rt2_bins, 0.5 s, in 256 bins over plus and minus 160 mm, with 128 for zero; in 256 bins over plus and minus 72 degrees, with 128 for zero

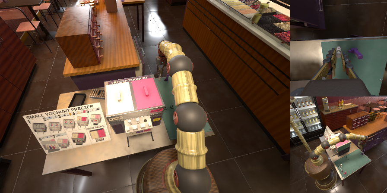R 822 -127 93, 0 0 -100, 1 -100 0, 15. Base. Camera 53 175 888, 57 -12 -82, -21 -98 0

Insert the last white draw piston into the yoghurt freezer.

0 98 137 171 128 128 128 254 128 128 128
